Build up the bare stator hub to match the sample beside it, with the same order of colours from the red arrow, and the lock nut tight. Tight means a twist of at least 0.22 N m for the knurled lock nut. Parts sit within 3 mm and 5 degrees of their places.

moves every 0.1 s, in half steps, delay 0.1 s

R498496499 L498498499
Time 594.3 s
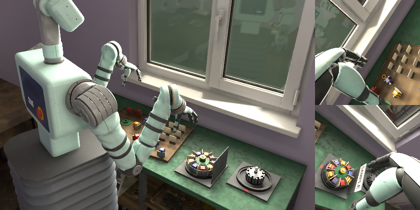C530 R531679521500600500579500561080t513490603i518589604m503589605e479691477 L473670606500600500421500439081t513510603i518411604m503410605e421686569

Le490502519
L498496499e473502548
R498498500 Le462498569
Le454492581
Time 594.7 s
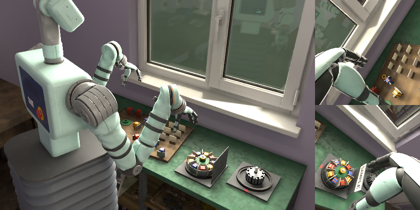C530 R531679521500600500579500561080t513490603i518589604m503589605e479691477 L473670606500600500421500439081t513510603i518411604m503410605e416686577

L498498500e450484591
Le446470598
Le445458602
Le447444600
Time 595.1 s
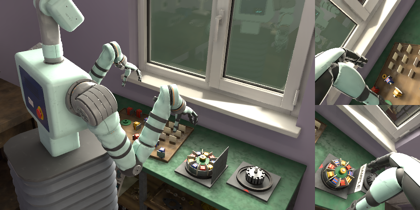C530 R531679522500600500579500561080t513490603i518589604m503589605e479691476 L473670606499600501421500439081t513510603i518411604m503410605e405680598

Le451434595
Le457424585
Le462418578
R500494498 L489492505e458420564
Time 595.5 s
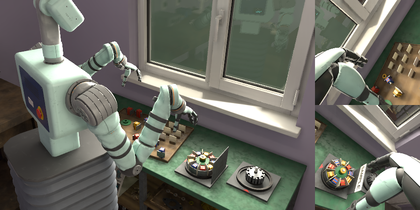C530 R531679522500600500579500561080t513490603i518589604m503589605e479691477 L473670606499600501421500439081t513510603i518411604m503410605e395663617

R500490498e507498502 L461488526e438448540
R497484497e511496503 L435480547e416472519
R497480497e512494505 L425480554e409482508
R498480499e513494509 L425480556e411484499
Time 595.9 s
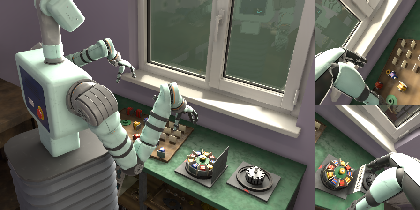C530 R531677521500600500579500561080t513490603i518589604m503589605e481691478 L461667615500600500421500439081t513510603i518411604m503410605e378655623

R498480499e513494509 L427480555e414486493
R500482498e511494510 L427482555e417486488
R501482498e509494512 L427482553e421488482
R501482498e514494505 L427482553e429492479
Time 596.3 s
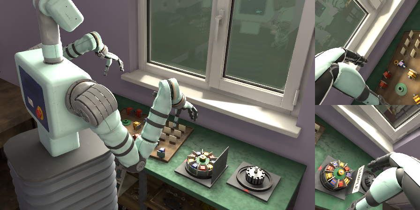C530 R531673522500600500579500561080t513490603i518589604m503589605e483689480 L445664628500600499421500439081t513510603i518411604m503410605e360652620

R500480498e533492482 L427480553e438496474
R500480498e553488456 L427480553e446500474
R501482496e567480438 L429482553e454502474
R500482494e566474436 L429482553e461504475
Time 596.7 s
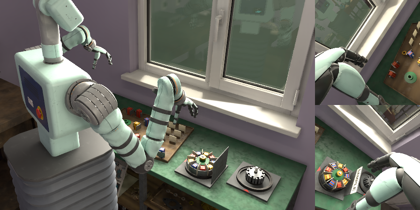C530 R531669522500600499579500561080t513490603i518589604m503589605e493686472 L429660640501600500421500439081t513510603i518411604m503410605e347652614

R499482494e554472452 L427482553e468504477
R499484496e536478470 L435484547e477504483
Re519490487 L463490526e490500492
R500494498
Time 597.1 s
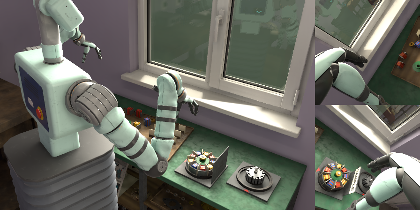C530 R531667522500600500579500561080t513490603i518589604m503589605e502682465 L416657650501600500421500439081t513510603i518411604m503410605e342653610

hold
hold
hold
hold
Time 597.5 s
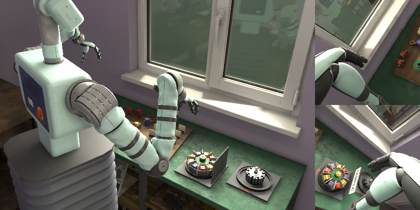C530 R531667522500600500579500561080t513490603i518589604m503589605e502681465 L416657650500600500421500439081t513510603i518411604m503410605e342653610

R497496495 L499494494
R497494495
hold
hold
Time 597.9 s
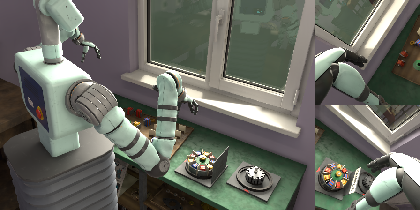C530 R531666521500600500579500561080t513490603i518589604m503589605e503681464 L416657649500600500421500439081t513510603i518411604m503410605e342653610

hold
R499500496e504498493 L499498496e494494500
R499508496e528486462 L499504496e482482500
R500518498e549478438 L499516496e473480500
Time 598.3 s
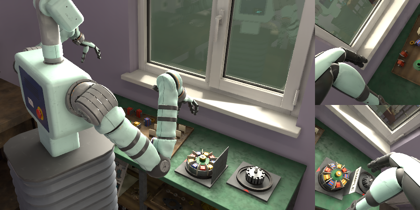C530 R531667521500600500579500561080t513490603i518589604m503589605e505680460 L416658650500600500421500439081t513510603i518411604m503410605e340651610

R501530496e556480436 L501528496e473488500
R501540496e551488442 L501538496e478500501
R501548498e543492448 L500546498e481510499
R501550498e533496457 L500550500500500500500e485516498
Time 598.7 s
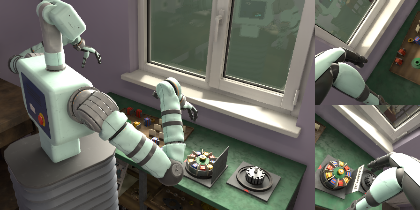C530 R531677521500600499579500561080t513490603i518589604m503589605e516677448 L416667649500600500421500439081t513510603i518411604m503410605e335651610

R500544498e527502468 L500544498e491520498
R500538498500500502500e525504477 L499536496e494524500
R499536496e524504482 L500536498e496524499
R499534496e523506484 L500536498e496526501
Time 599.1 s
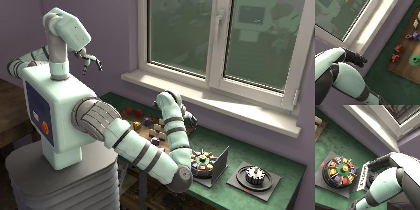C530 R531687521500600499579501561080t513490603i518589604m503589605e521678442 L416677650499600500421499439081t513510603i518411604m503410605e333656609

R500536498e521508486 L499536496e498528500
R500538498e519510487 L500538498e498530499
R500536498e520510489 L498536499e498530500
R500540498e520510489 L500538498e500532500
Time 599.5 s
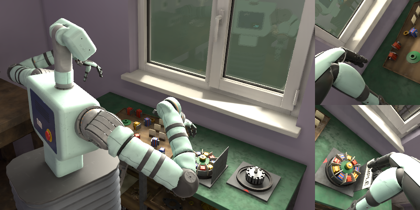C530 R531696521500600499579501561080t513490603i518589604m503589605e526680439 L416686649499600500421499439081t513510603i518411604m503410605e332663609

R500540498e518510489 L500540498e500534500
R500536498e516508492 L500536498e500534500
R499534496e516508492 L497534497e500532500
R497536497e517508494 L497534497e500532500
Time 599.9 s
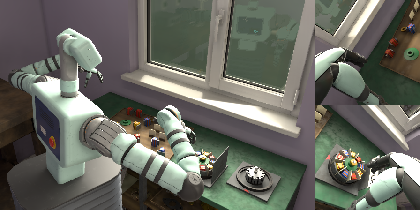C530 R531705521500600499579501561080t513490603i518589604m503589605e530682437 L416695649499600500421499439081t513510603i518411604m503410605e332670609

R500538498e517510496 L500536498e502534500
R502544500499500502500e515522500 L500536498e502534500
R502550501497500505500e512538505 L497532497e500532498
R502542501e512538507 L497524497e500526498
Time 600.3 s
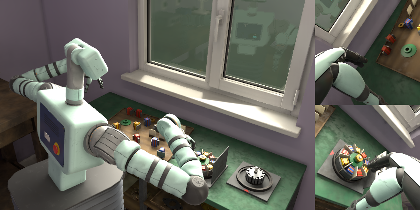C530 R531715522498600498579503561080t513490603i518589604m503589605e533687437 L416704649499600500421499439081t513510603i518411604m503410605e332678608

R502526500499500502500e512528505 L497512497e500518500
R501510498 Le500502500
hold
hold
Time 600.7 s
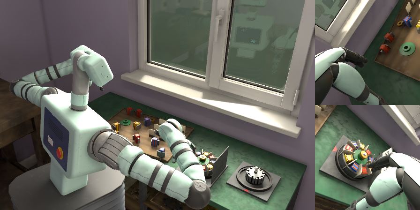C530 R532719522497600498579504561080t513490603i518589604m503589605e535690438 L416705649500600500421500439081t513510603i518411604m503410605e332679607

hold
hold
R500494500
R500486498t500502501i500498501m500497500
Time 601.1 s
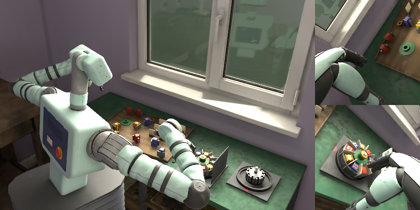C530 R532718522497600497579504561080t513490603i518589604m503589605e535690438 L416705649499600500421499439081t513510603i518411604m503410605e332679608

Rt500508501i500492501m500492500
Rt500511501i500489501m500488500
R498498499t500512500i500488500m500488500
Rt500511500i500489500m500488500
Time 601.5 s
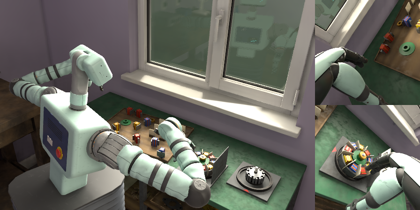C530 R532717522497600498579504561065t513500605i518578606m503578605e535689438 L416705649500600500421499439081t513510603i518411604m503410605e332679607

Rt500512500i500489500m500488500
Rt500513500i500488500m500488500
Rt500505500i500499500m500499500
Rt501513498i500494499m500497499
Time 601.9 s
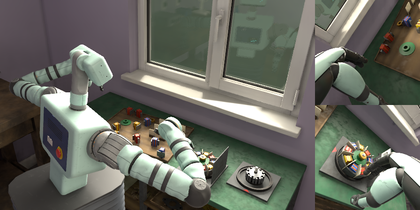C530 R532717522497600497579504561040t513513605i518565606m504566605e535689438 L416705649499600500421499439081t513510603i518411604m503410605e332679608

Rt500502500i500497500m500496500
Rt500503500i500495500m500497500
Rt500512498i500490498m500493499
Rt500501500i500498500m500499500
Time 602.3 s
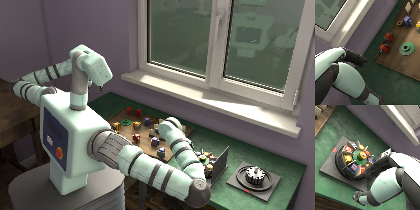C530 R532717522497600497579504561029t513519604i518560605m504563605e535689438 L416705649499600500421499439081t513510603i518411604m503410605e332679608

Rt500497500i500502500
hold
hold
hold
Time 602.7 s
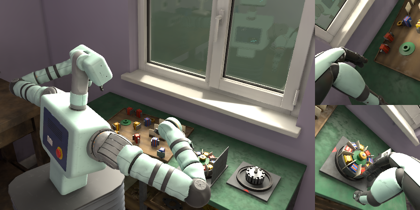C530 R532717522497600497579504561033t513517604i518562605m504562605e535689438 L416705649499600500421499439081t513510603i518411604m503410605e332679608

hold
R500498498
hold
R500498500
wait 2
R500498498
hold
Rt500499501i500501501m500499500
Rt500493502i499508502m500493497
Rt499484501i497515501m500481483
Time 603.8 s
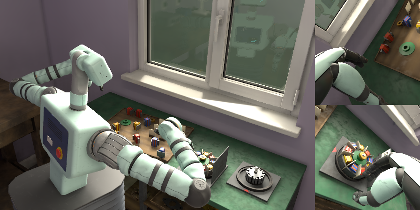C530 R532717522497600497579504561034t513516605i518563606m504562605e535689438 L416705649499600500421499439081t513510603i518411604m503410605e332679608

Rt500478499i496522498m501476467
Rt500479497i496518497m502483463
Ri498512498
Ri499505499m500498491
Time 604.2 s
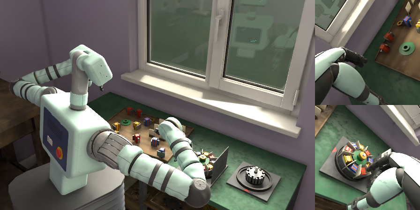C530 R532717522497600497579504561055t513493604i513586605m505537569e535689438 L416706649499600500421499439081t513510603i518411604m503410605e332679608

Rt500498500m500500496
hold
hold
hold
